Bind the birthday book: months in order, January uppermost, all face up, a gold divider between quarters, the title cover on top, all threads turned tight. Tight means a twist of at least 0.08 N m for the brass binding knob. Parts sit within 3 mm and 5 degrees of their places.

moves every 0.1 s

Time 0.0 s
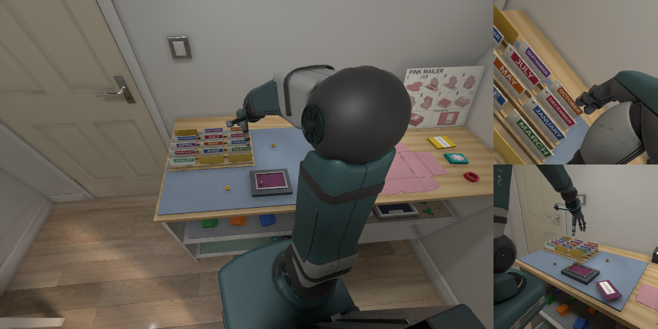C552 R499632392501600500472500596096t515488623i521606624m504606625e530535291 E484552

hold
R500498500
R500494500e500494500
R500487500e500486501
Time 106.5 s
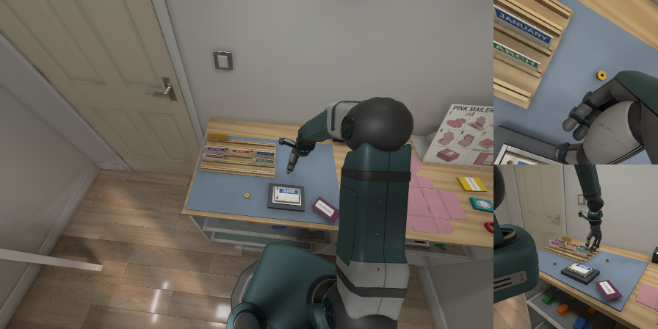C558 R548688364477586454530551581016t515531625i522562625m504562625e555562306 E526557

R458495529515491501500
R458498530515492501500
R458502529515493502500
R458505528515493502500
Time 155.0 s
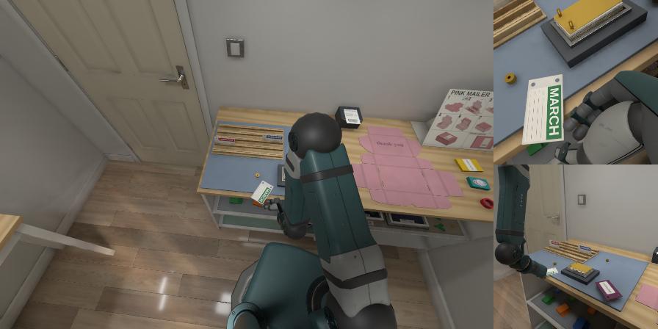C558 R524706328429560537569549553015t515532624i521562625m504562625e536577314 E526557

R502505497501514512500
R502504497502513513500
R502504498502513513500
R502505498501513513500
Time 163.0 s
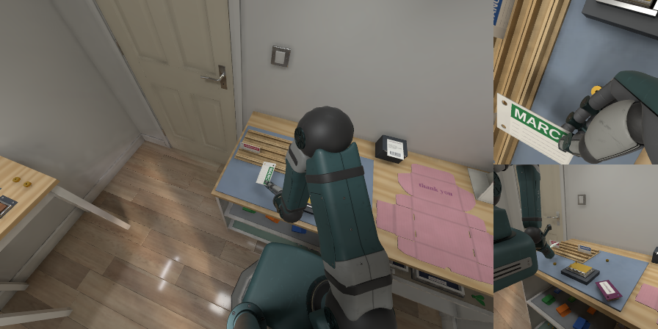C558 R527694349441529575553584509000t515542624i521553625m503552625e539568309 E526557

R525487508489494487500
R526487508488494488500
R526487508488493489500i500490496m501494497
R526488508487492490500
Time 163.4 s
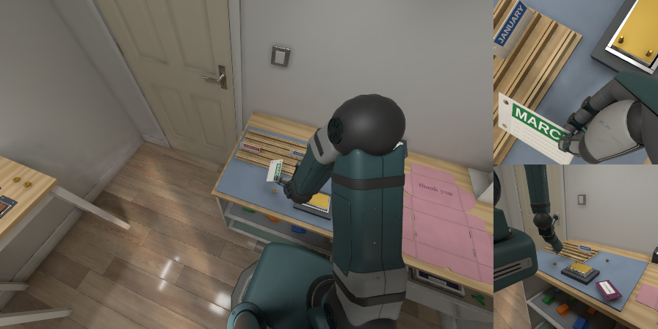C558 R537690352442552562568574501000t515541624i520553625m504552625e548556300 E526557

R526489507487492491500
R527490506486491492500
R526491503486490493500
R526492501486490495500
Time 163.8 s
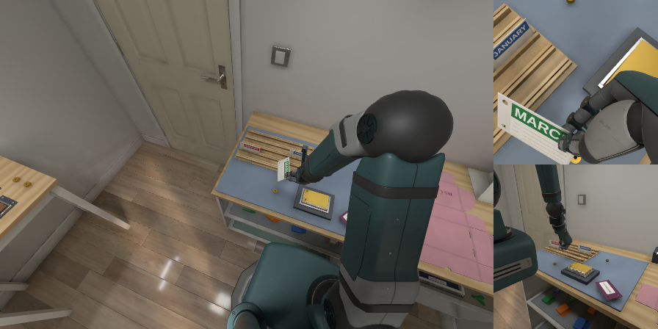C558 R548686353442570542577564497000t516541624i521553625m504552625e555550295 E526557

R526494499486490496500
R526496497485489497500
R525496496485489499500
R525497495486489500500
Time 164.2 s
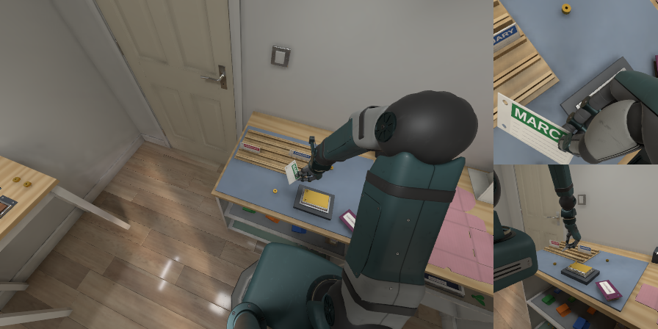C558 R559684351441579515580560496000t516541624i521553625m504552625e561550294 E526557

R525497495486489501500
R525497495486489503500
R525498495487489504500
R524498495487489505500
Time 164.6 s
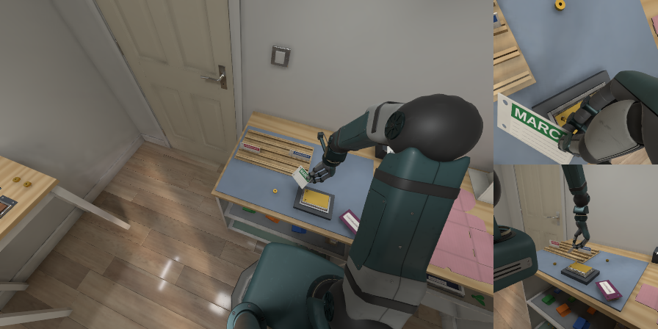C558 R570682348438578489578562497000t516541624i521553625m504552625e568554297 E526557

R524498495487489507500
R523499496488489508500
R523499496489489509500
R522499495490490510500
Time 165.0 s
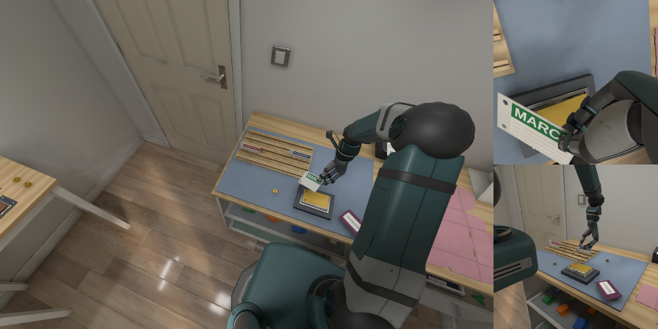C558 R581681345434566464571570497000t516541624i521553625m504552625e576562302 E526557

R520501494490490510500
R516505495491490510500
R511508496493491510500
R507510495493491510500
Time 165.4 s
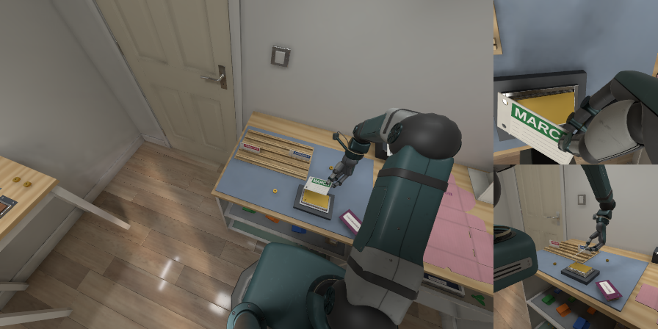C558 R588682342432549446560580497000t516541624i521553625m504552625e583572307 E526557

R504512495494491509500
R503513495495492509500
R502513495495492509500
R502513495495492509500
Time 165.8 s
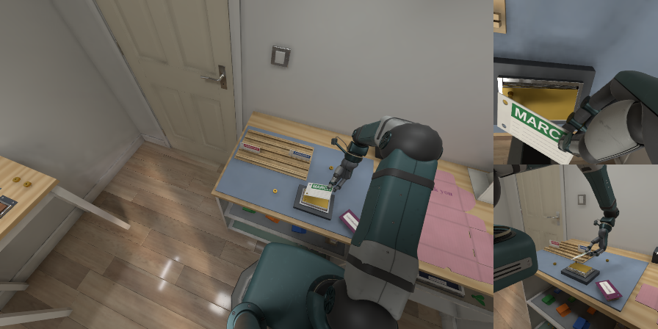C558 R590687340433534434548588497000t516541624i521553625m504552625e586583312 E526557

R501512496496493508500
R501509497497495506500
hold
R500501499
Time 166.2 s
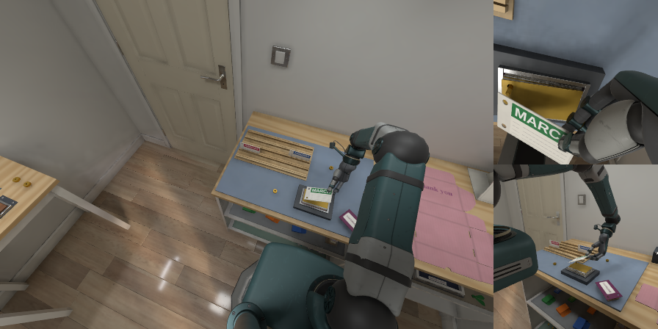C558 R590691338436525427540591496000t516541624i521553625m504552625e588590314 E526557

hold
hold
R501503500500499501500
R501506501
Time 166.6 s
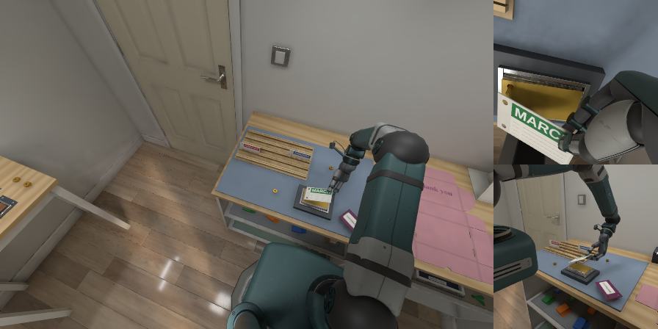C558 R591691338436525427540592496000t516541624i521553625m504552625e588591314 E526557

R500506501501499500500
R500504500
R500504500500500500500
R500505500
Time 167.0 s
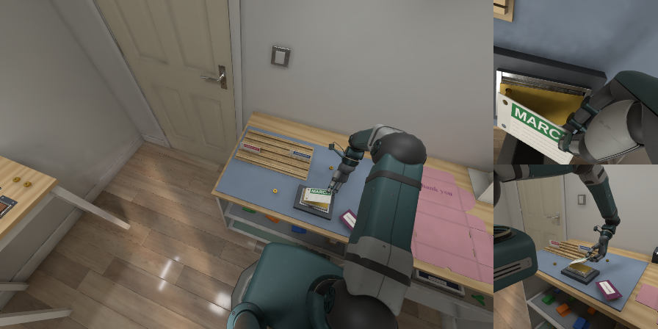C558 R591693338437525427540592497000t516541624i521553625m504552625e588592315 E526557

R501505501
R501504500
R501503499
R500503498
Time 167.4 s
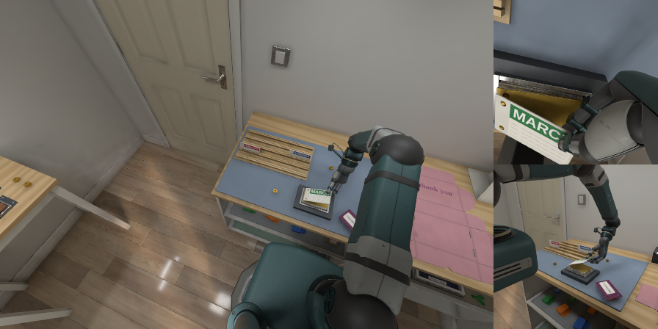C558 R591695338436525427540592497000t516541624i521553625m504552625e589594315 E526557

R499503499
R499503501
hold
hold
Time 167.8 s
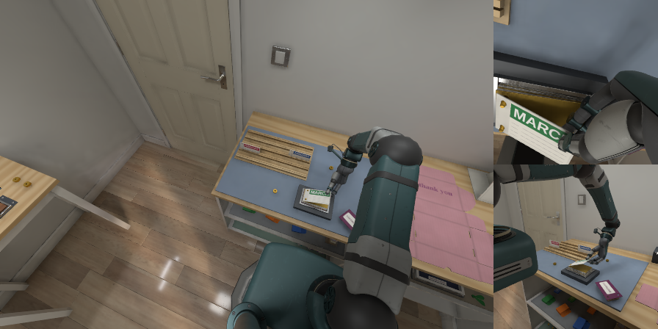C558 R591696338437525427540592497000t516541624i521553625m504552625e589595315 E526557

hold
R500498500504500498500t500508497i499495498m500497498
R500497499508500497500t499500500i500499500m500499500
R499498498511500495500t500498500i500502500m500502500
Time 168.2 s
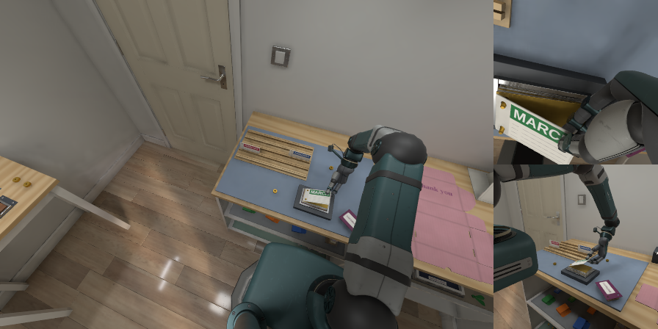C558 R591696338437531428542591502000t515541624i521554625m504553625e588590314 E526557

R499500497514500494500t500496500i500504500m500504500
R500504496514500494500t500493500i500507500m500508500
R502508495512501494500t500493500i500508500
R506509495508502496500t500495500i500504500
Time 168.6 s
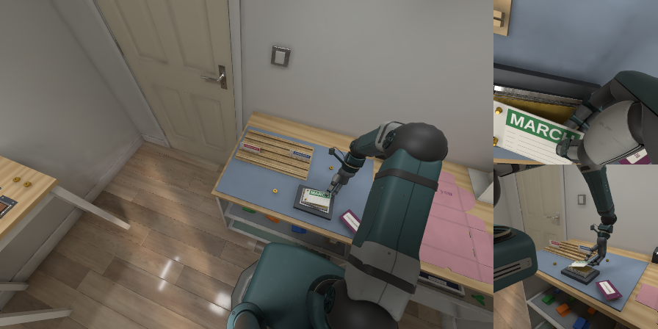C558 R591699337440549437550585519010t515534624i521560625m504559625e587579310 E526557

R510507495505503497500t500498500i500501500
R514504494504504498500
R515499494504505498500
R515490498507504496500
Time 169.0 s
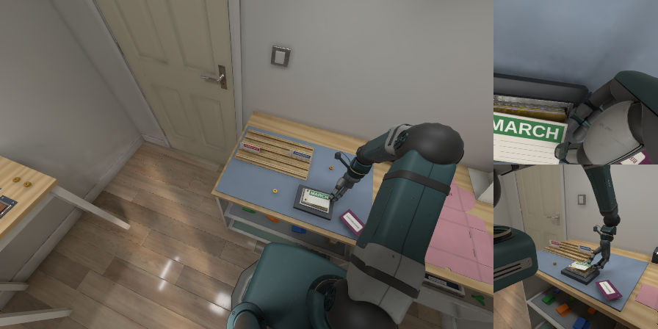C558 R597700335439556444554581522014t515532624i521561625m504561625e590577307 E526557

R513483504511503494500t500499500i500501500m500501500
R508477512514501492500
R500475519514498492500
R485481523512494494500
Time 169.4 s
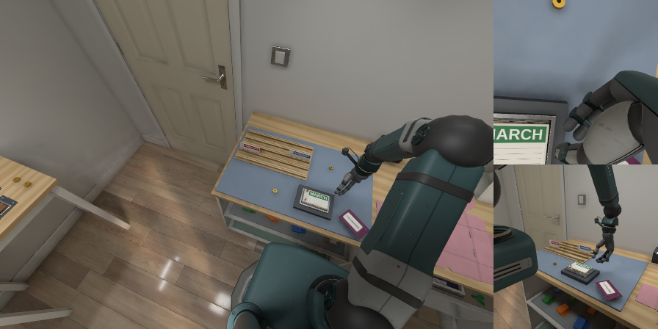C558 R600692340445571457562570536015t515532624i521562625m504562625e587565300 E526557

R471490525510492495500
R462494528510490495500
R459493529511489496500
R458493529511490496500
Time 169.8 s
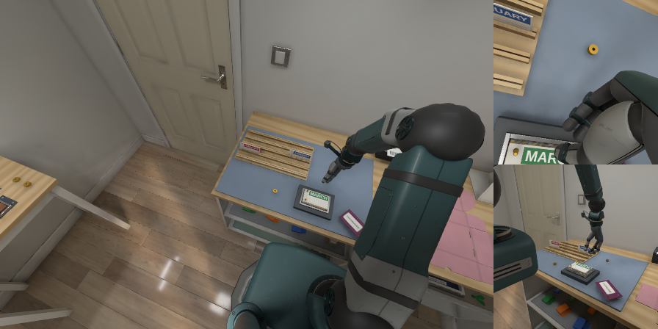C558 R586688352456582462560558556016t515532624i521562625m504562626e576560301 E526557

R457493529512490497500
R456495530512490497500
R457497530512491498500
R457498530512492499500
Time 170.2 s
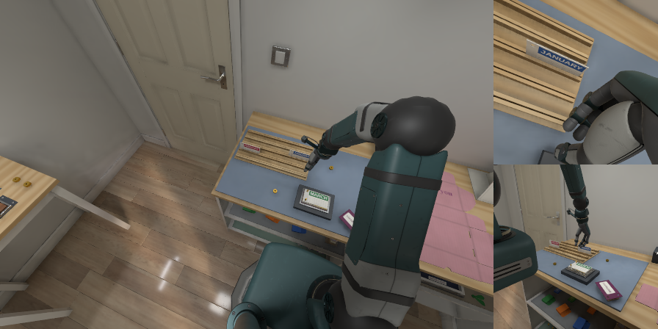C558 R567686365465589471552544573016t515532624i521562625m504562626e565558302 E526557

R456500530513492499500
R456503529513492500500
R457505529513493500500
R457506529512493501500
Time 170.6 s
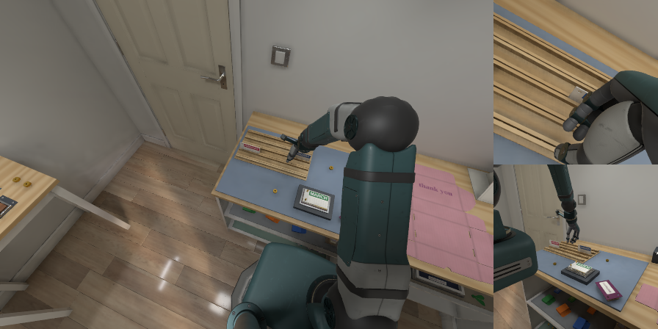C558 R549687379468594485543528586016t515532624i521562625m504562626e556561306 E526557

R457508529512493501500
R458510529513494502500
R458511529513495502500
R459511528512495502500
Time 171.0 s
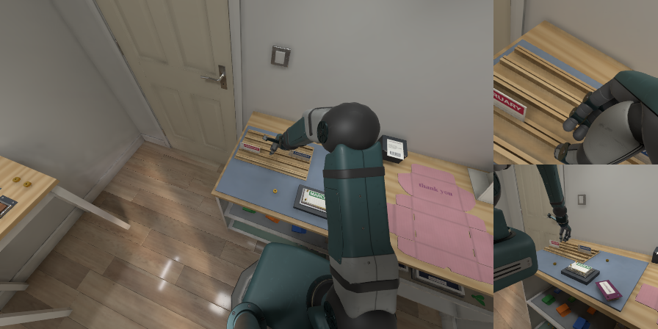C558 R530691392467595499533513593016t515532624i521562625m504562626e547569311 E526557

R462510526511495502500
R470508521509496502500
R479506515507498502500
R489503508
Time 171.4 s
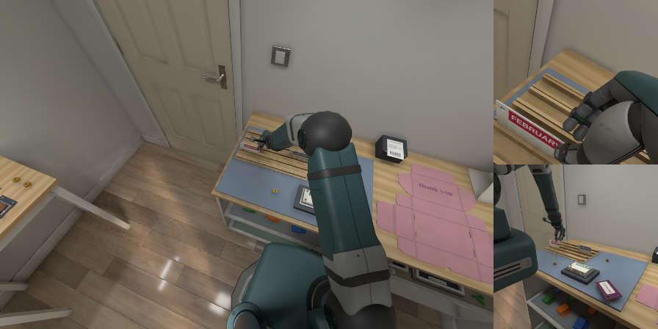C558 R517695402464593509527501596016t515532624i521562625m504562626e541577315 E526557

hold
R500500500501500500500
hold
hold
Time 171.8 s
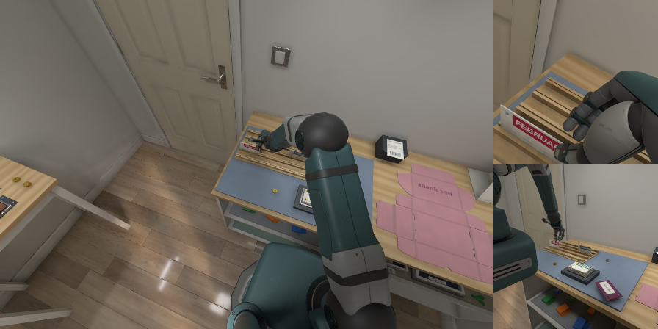C558 R516695402464593510527500596016t515532624i521562625m504562626e540578315 E526557

R501511500
R501520500
R501519500
R501512500
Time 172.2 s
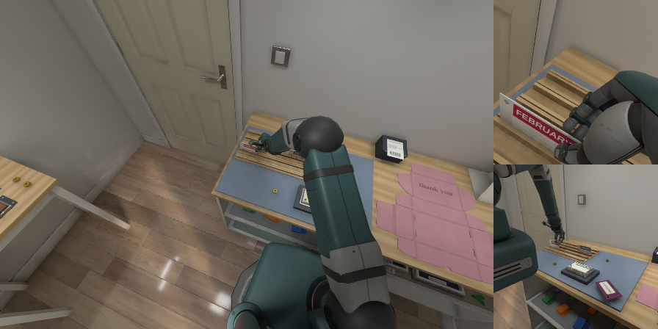C558 R516701402464593510527500596016t515532624i521562625m504562626e540583317 E526557

R501505499
hold
hold
Rt500505500i500495500m500494500
R500500500
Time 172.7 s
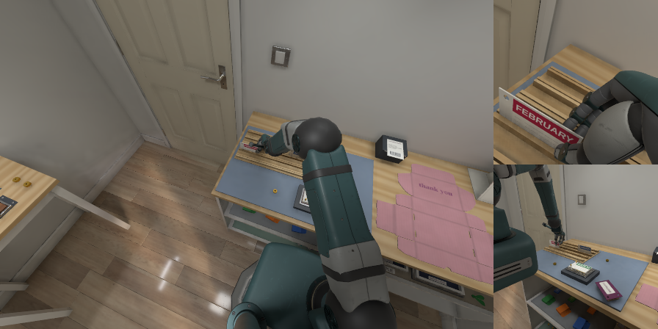C558 R516703402464593510527500596015t515532624i521561625m504561626e540584318 E526557

Rt500505500i500495500m500494500
Rt500505500i500495500m500494500
Rt500505500i500495500m500494500
Rt500505500i500495500
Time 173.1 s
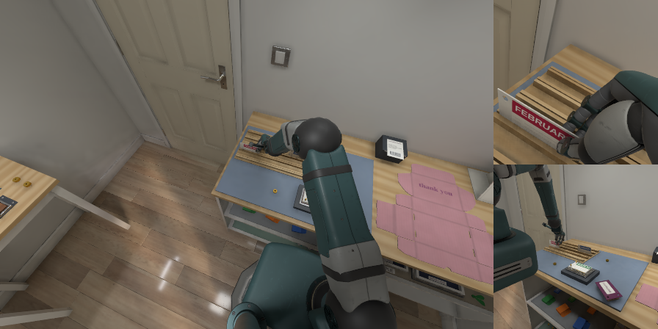C558 R516703402464593510527500596001t515538625i521555626m504553626e540584318 E526557

R500495500t500505500i500495500m500498500
R500487500t501507497i500496498m501497498
R500477500t501514494i499491496m501494497
R500467500t502520491i499488494m501492496
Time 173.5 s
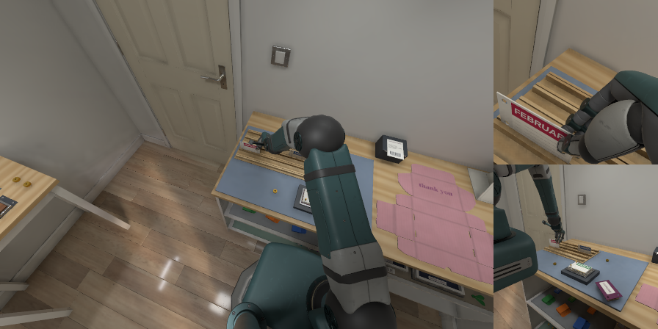C558 R516697402464593510527500596000t516540624i521553625m504552626e540580316 E526557

R504462497498501500500t502519492m500493496
R510462491495501499500m500492496
R518471484490502498500
R526486478486503497500
